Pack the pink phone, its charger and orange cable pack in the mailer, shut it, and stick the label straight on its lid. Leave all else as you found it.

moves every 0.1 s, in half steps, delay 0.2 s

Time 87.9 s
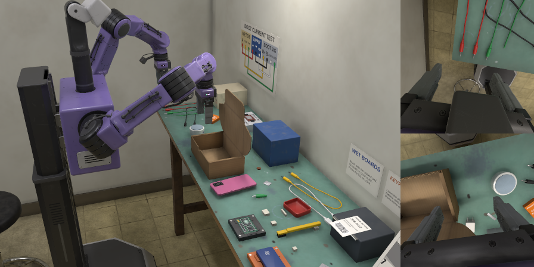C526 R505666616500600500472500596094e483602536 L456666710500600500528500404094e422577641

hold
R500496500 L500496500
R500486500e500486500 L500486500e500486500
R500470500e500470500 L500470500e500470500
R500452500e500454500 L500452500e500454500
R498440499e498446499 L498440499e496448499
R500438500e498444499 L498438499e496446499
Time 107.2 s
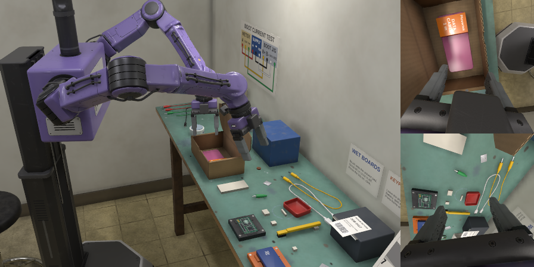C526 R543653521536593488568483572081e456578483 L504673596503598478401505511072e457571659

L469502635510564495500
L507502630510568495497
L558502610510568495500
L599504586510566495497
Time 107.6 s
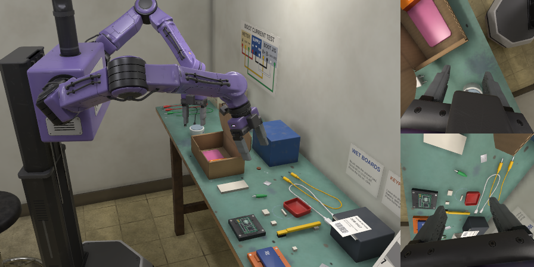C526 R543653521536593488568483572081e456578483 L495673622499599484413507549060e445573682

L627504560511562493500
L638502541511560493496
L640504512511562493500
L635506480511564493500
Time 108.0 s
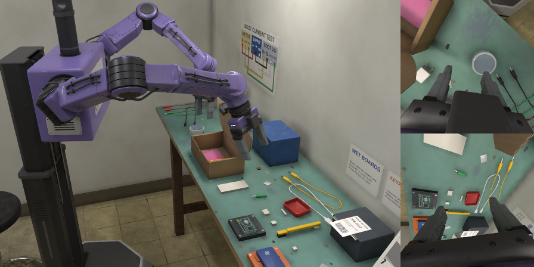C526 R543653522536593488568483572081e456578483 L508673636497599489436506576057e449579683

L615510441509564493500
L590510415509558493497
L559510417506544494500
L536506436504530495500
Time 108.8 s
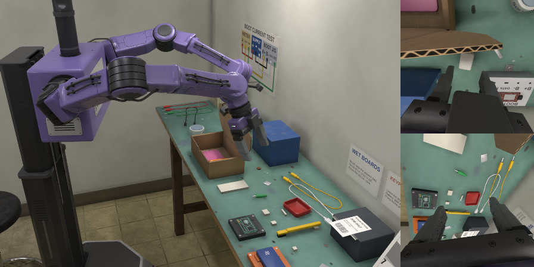C526 R543653521536593488568483572081e456578483 L540675623499600500490500599050e467595656

hold
hold
hold
L499518502e501512503
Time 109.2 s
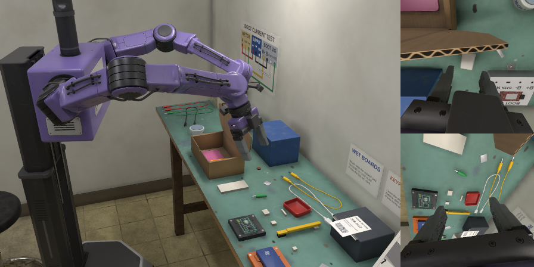C526 R543653521536593488568483572081e456578483 L540675622500600500490500600050e467595656

L499540502500500500497e504526501
L497570501500498500500e507542498
L500588500
L498588499
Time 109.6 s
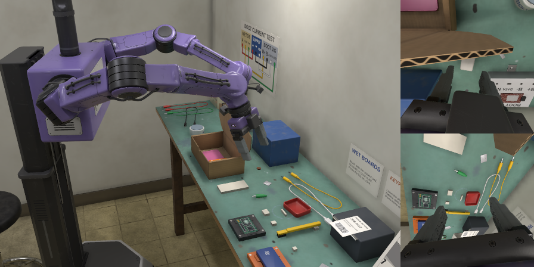C526 R543653521536593488568483572081e456578483 L540679622500600500490500600047e468598656

L500572500
L500544500
L500522500
hold
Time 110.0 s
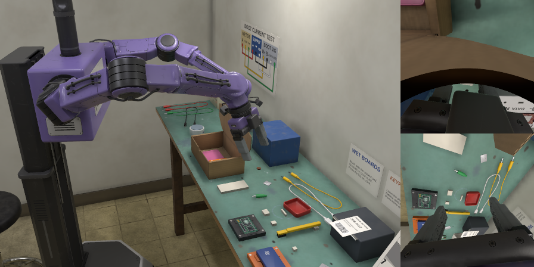C526 R543653521536593488568483572081e456578483 L540694622499600500489500599047e469606653

hold
hold
L500500500500500500460
L500500500500500500460
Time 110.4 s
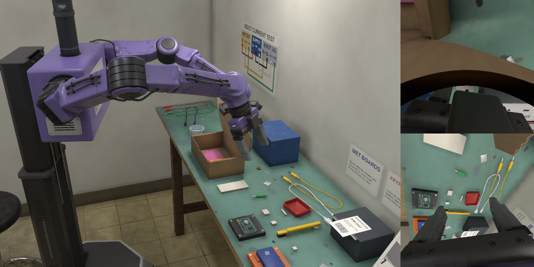C526 R543653521536593488568483572081e456578483 L540695622500600500489500599047e469607653

L500500500500500500467
hold
L500494500
L498482499
L500460500
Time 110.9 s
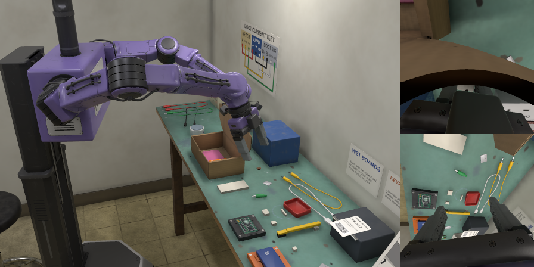C526 R543653521536593488568483572081e456578483 L540695622500600500489500599033e469607653

L498434499
L500414500
L498406499
L500416500
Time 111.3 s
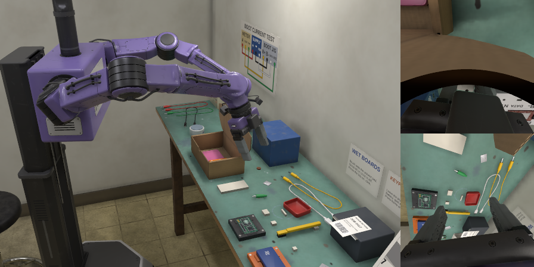C526 R543653521536593488568483572081e456578483 L540688622500600500489500599033e469603654

L500436500
L500462500
L500482500
hold
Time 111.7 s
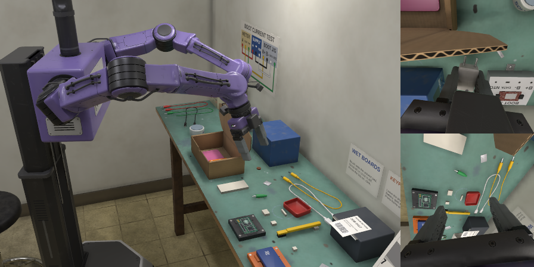C526 R543653521536593488568483572081e456578483 L540674622500600500489500599033e467594656

L498498499
hold
hold
hold
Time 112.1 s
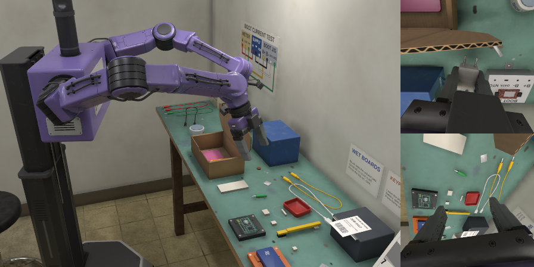C526 R543653521536593488568483572081e456578483 L540673622500600500489500599033e467593656

L498500516500492500500
L494502536500482500500
L487502572500466500500e484490552
L479502599500452500500
L469502604500446500500
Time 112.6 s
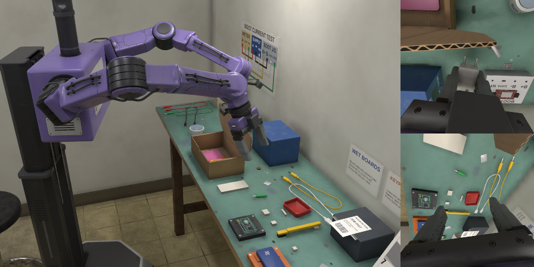C526 R543653521536593488568483572081e456578483 L539673624500600500485500599033e466593658

L457502584500444500500
L426502540502444501500
L398500500502440501500
L372500471501438503500e447430536
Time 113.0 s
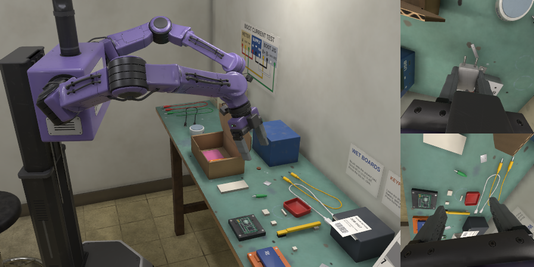C526 R543653522536593488568483572081e456578483 L533673642501600499452501588033e459586672

L363498462499434502500e446430527
L366498458499436502500e450434514
L382500456499438502500
L427500438499440502500
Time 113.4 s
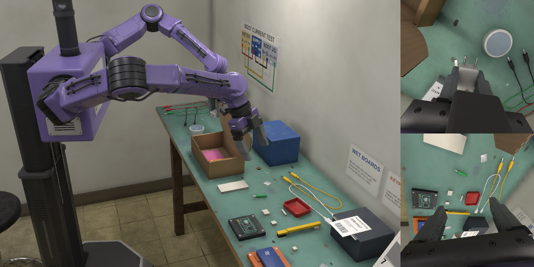C526 R543653521536593488568483572081e456578483 L515673639501600500426501567033e452577677

L473500414499442502500
L515500386499440502500
L536500370499436502500
L544500361500434500500
